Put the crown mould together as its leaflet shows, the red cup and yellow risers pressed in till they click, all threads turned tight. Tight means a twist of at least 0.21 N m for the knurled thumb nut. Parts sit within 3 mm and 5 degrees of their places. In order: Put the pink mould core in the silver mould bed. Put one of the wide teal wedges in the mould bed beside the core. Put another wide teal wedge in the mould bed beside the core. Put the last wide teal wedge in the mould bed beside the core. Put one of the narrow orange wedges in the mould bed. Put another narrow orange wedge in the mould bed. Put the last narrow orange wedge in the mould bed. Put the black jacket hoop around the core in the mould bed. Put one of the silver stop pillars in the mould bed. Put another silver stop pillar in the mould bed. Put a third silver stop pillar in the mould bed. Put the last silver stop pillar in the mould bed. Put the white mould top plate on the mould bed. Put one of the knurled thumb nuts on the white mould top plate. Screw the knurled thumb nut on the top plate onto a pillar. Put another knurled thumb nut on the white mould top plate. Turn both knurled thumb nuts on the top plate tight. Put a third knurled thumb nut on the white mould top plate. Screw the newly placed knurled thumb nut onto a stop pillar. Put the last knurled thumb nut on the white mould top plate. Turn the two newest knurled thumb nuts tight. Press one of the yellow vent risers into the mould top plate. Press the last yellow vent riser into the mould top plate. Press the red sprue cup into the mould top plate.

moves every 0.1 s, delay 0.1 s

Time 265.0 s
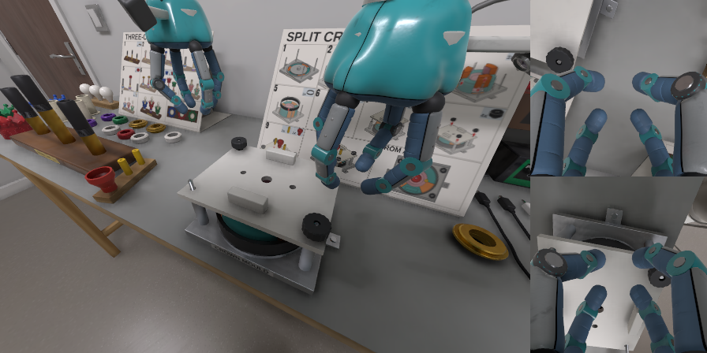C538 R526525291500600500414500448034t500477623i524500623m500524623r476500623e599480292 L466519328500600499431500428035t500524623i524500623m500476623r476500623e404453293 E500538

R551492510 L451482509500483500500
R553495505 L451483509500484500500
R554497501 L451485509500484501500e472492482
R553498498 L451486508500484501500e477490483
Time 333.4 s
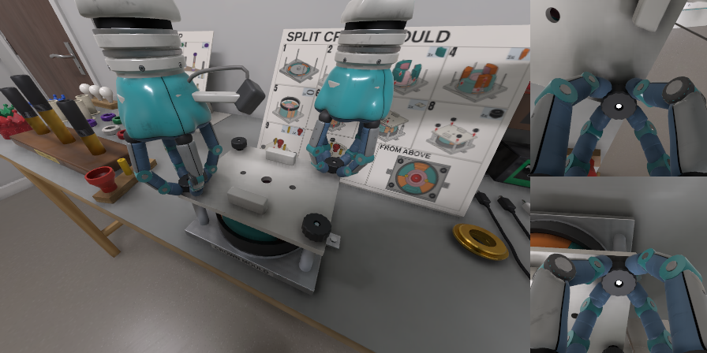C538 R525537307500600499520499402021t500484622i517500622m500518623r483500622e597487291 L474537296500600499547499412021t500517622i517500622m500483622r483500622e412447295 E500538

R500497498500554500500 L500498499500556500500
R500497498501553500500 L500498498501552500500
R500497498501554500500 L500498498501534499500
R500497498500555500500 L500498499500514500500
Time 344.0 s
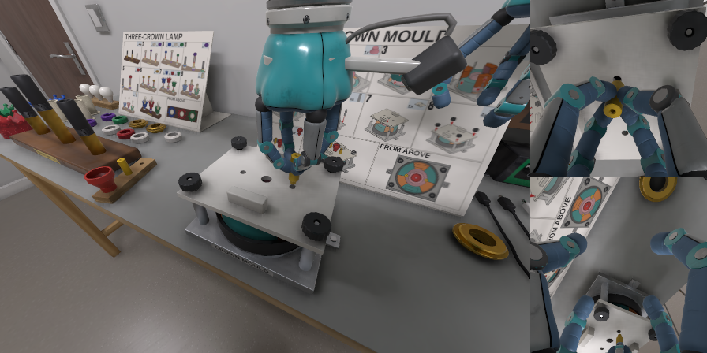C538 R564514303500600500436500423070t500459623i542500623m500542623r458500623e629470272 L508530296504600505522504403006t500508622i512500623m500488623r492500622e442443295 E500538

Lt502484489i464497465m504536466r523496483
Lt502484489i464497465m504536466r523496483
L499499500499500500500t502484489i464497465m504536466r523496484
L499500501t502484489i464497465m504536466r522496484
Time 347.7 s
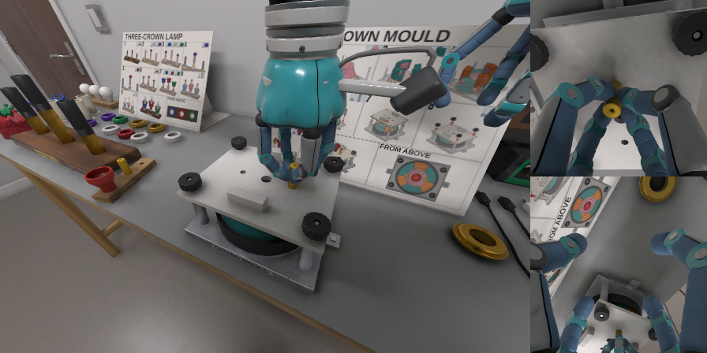C538 R564514303500600500436500423070t500459623i542500623m500542623r458500623e629470272 L508534296504600505522504402009t500508622i514500623m500486623r492500622e443446296 E500538

Lt500502499i502500499m500497499r498500499
Lt500507499i506500499m500494499r492500499
Lt500512500i509500499m500491500r487500500
Lt500512501i507500500m500494500r488500501
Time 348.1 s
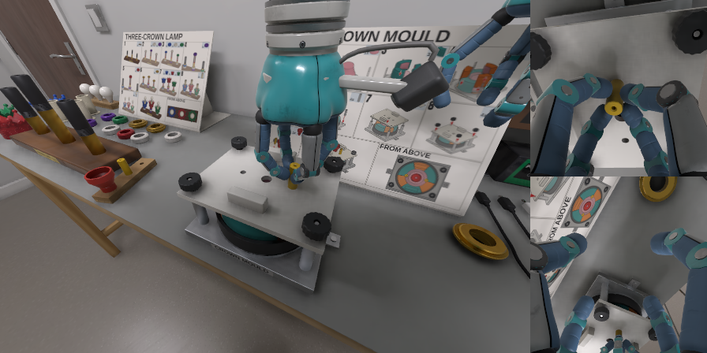C538 R564514303500600500436500423070t500459623i542500623m500542623r458500623e629470272 L508533296504600505522504402021t500515621i519500622m500481622r485500621e443446296 E500538

Lt500507502i503500501m500497501r493500502
hold
Lr499500501
hold
L500495499
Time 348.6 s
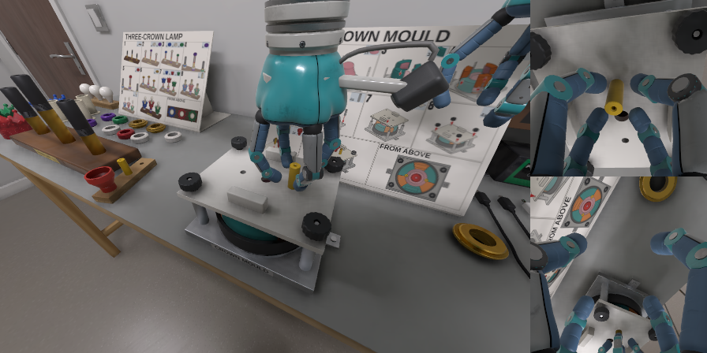C538 R564514303500600500436499423070t500459623i542500623m500542623r458500623e629470272 L508533296504600504522504402031t500522623i522500623m500478623r478500623e443446296 E500538

L499486499
L493478502
L480477507500499500500
L467481512499497500500
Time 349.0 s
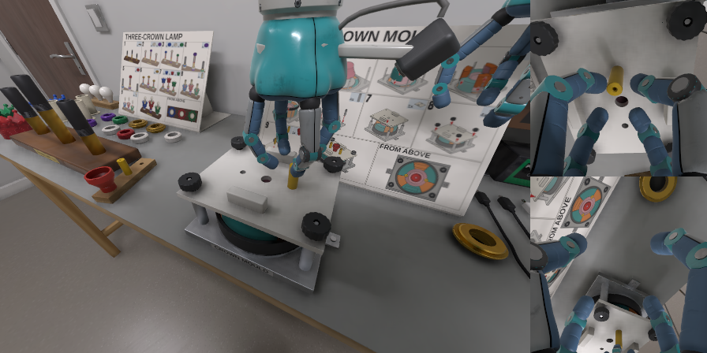C538 R564514303500600500436499423070t500459623i542500623m500542623r458500623e629470272 L504526298504600504522503403031t500522623i522500623m500478623r478500623e437441295 E500538

L457490516499495500500e459490497
L451498517499493501500
L450502517499493501500
L451505518499493501500
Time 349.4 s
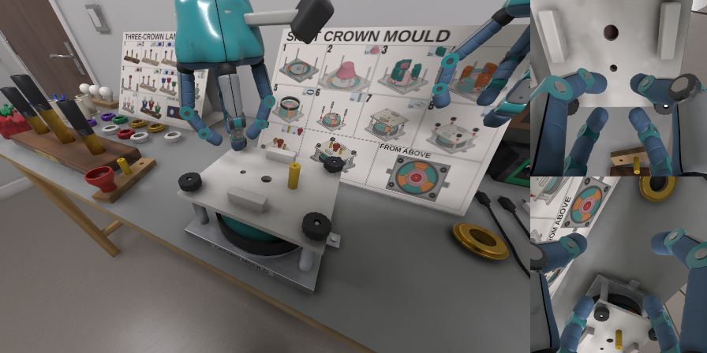C538 R564514303500600500436499423070t500459623i542500623m500542623r458500623e629470272 L484524305503600503531502405031t500522623i522500623m500478623r478500623e418439294 E500538

L450508518499493501500
L451508518499492501500e463504490
L451509517499492501500e466505489
L452509517499493501500e469507489
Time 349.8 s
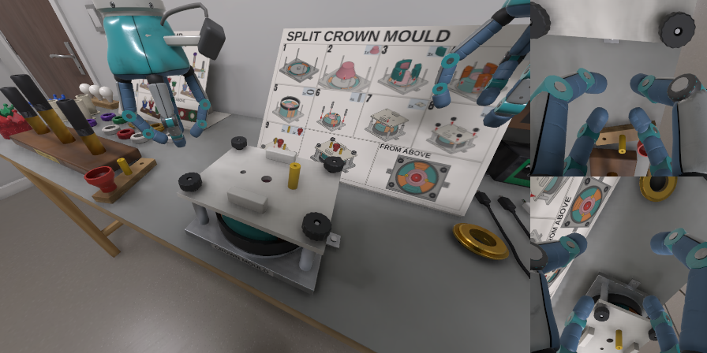C538 R564514303500600500436499423070t500459623i542500623m500542623r458500623e629470272 L462528313502600502542501409031t500522623i522500623m500478623r478500623e401441289 E500538

L451511518499493501500e470508488
L451512517499493501500e473509488
L452512517499493501500e476510489
L454514516499493501500e481511491
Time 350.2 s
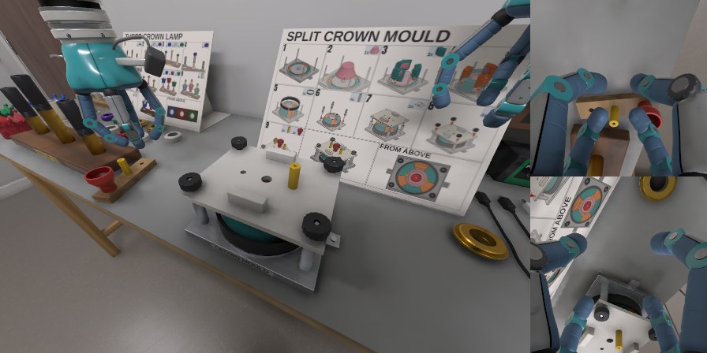C538 R564514303500600500436499423070t500459623i542500623m500542623r458500623e629471271 L441534321501600500552499414031t500522623i522500623m500478623r478500623e389446284 E500538

L457518515499494501500
L466520512500496501500
L480518507
L491513503
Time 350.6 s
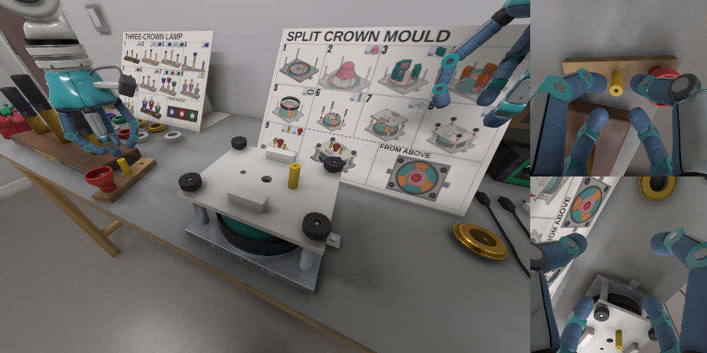C538 R564514303500600500436499423070t500459623i542500623m500542623r458500623e629470271 L426542326500600499557499418031t500522623i522500623m500478623r478500623e384451282 E500538

L497506500500500500500
hold
hold
L501505499
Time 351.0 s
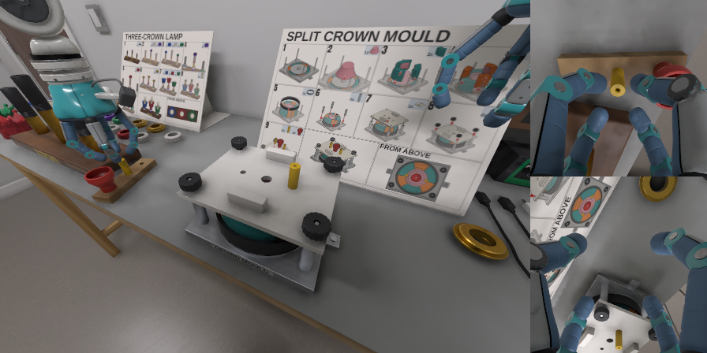C538 R564514303500600500436500423070t500459623i542500623m500542623r458500623e629470272 L425544327500600499557499418031t500522623i522500623m500478623r478500623e384452282 E500538

L501511500
L500514500
L500512499
L500506499
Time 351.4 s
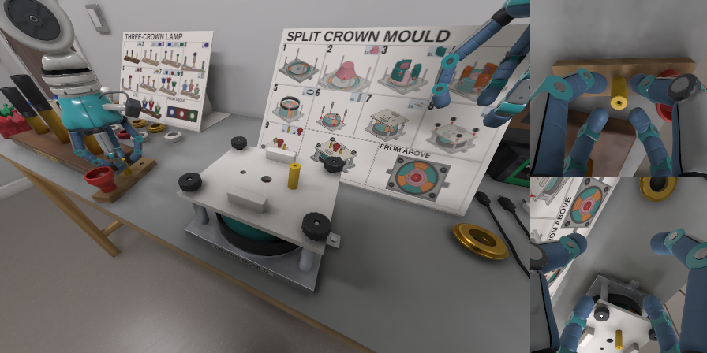C538 R564514303500600500436500423070t500459623i542500623m500542623r458500623e629470271 L425550327500600499557499418031t500522623i522500623m500478623r478500623e385456284 E500538

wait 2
Lt500496500i496500500m500504500r504500500
Lt500495500i495500500m500505500
Lt500495500i495500500m500505500r505500500
Lt500495500i495500500m500505500r505500500
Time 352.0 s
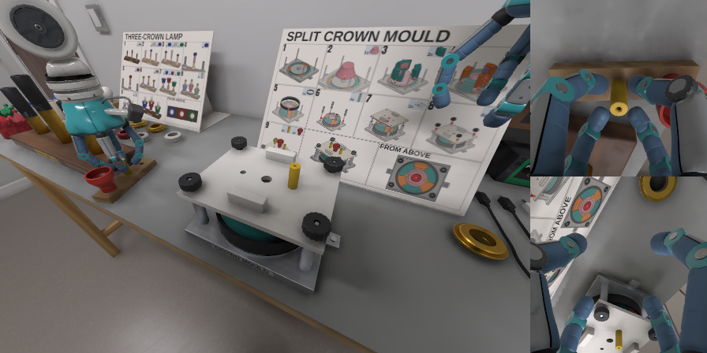C538 R564514303500600500436500423070t500459623i542500623m500542623r458500623e629470272 L425551327500600499557499418024t500518623i519500623m500481623r481500623e385456284 E500538

Lt500495500i495500500m500505500r505500500
Lt500495500i494500500m500505500r505500500
Lt500495500i494500500m500506500r505500500
Lt500495500i494500500m500506500r505500500
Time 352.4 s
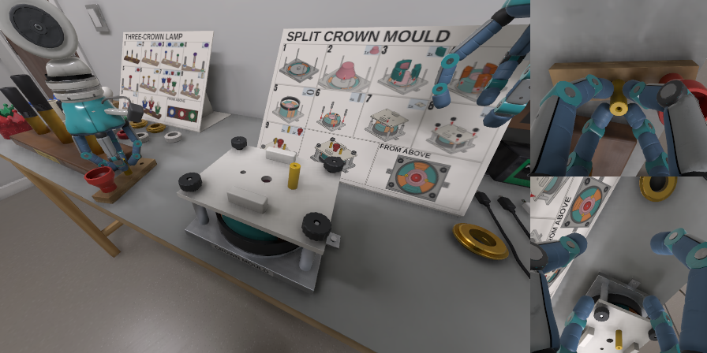C538 R564514303500600500436500423070t500459623i542500623m500542623r458500623e629470272 L425551327500600499557499418013t500513623i513500624m500486624r486500623e385456284 E500538

Lt500499500m500501500r505500500
Lt500493496i489500494m500511494r510500495
Lt500481487i472500479m500529479r527500480
Lt500471476i461500461m500540462r538500462
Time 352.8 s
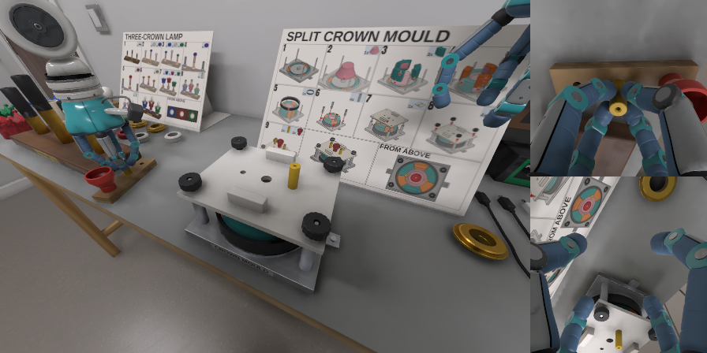C538 R564514303500600500436500423070t500459623i542500623m500542623r458500623e629471272 L425551327500600499557499418009t500511623i511500624m500488624r488500624e385456284 E500538

Lt500470474i460500457m500540458r540500458
Lr539500460
Lt500472476i461500459r538500461
hold
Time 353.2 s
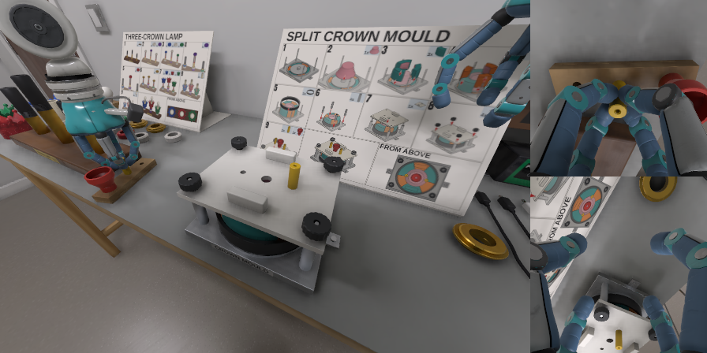C538 R564514303500600500436500423070t500459623i542500623m500542623r458500623e629470272 L425551327500600499557499418006t500509622i509500623m500490622r490500622e385456284 E500538

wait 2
L500497499
L500490499
L501480499
L505470498
L510464496e501480496
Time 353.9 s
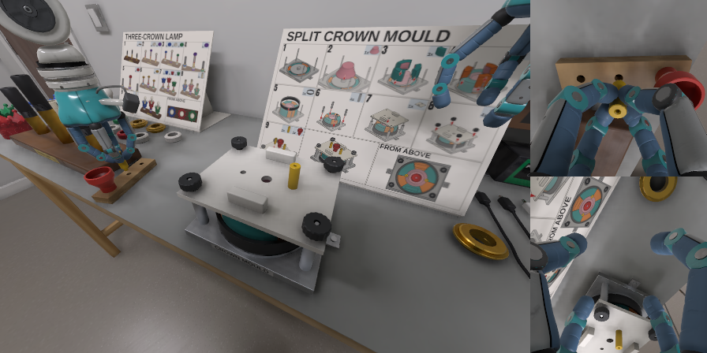C538 R564514303500600500436500423070t500459623i542500623m500542623r458500623e629470272 L426543327500600499557499418006t500509622i509500623m500490622r490500622e384452282 E500538

L523465492e508478500
L536469488
L544475485
L547480484
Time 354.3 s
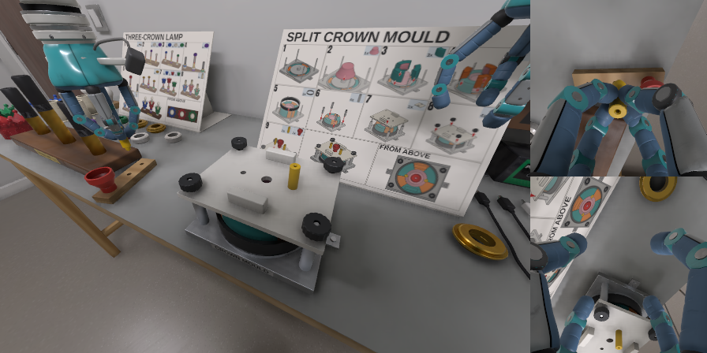C538 R564515303500600500436500423070t500459623i542500623m500542623r458500623e629471272 L440530322500600499557499418006t500509622i509500623m500490622r490500622e389444284 E500538

L549484483
L549486483e531490513
L549488483e534489512
L549489483
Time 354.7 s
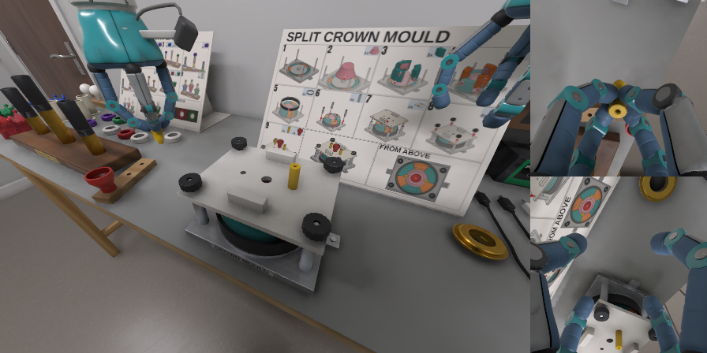C538 R564515303500600500436500423070t500459623i542500623m500542623r458500623e629471272 L462524315500600499557499418006t500509622i509500623m500490622r490500622e403439289 E500538

L549492483
L549495483
L547502483500500499500
L542509485
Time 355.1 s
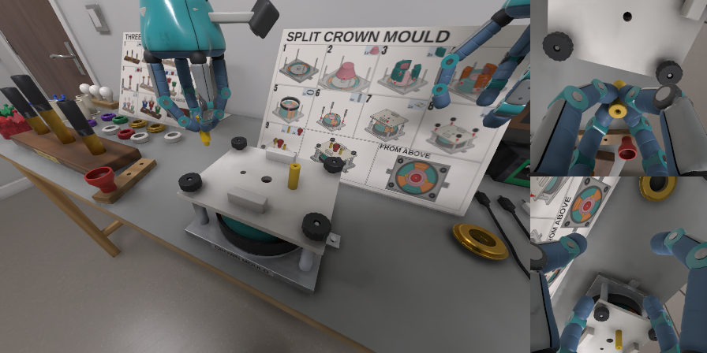C538 R564514303500600500436500423070t500459623i542500623m500542623r458500623e629471272 L483523308500600499557499418006t500509622i509500623m500490622r490500622e419439294 E500538

L527514490e528508506
L513515495e517508504
L504509498e507505502
hold
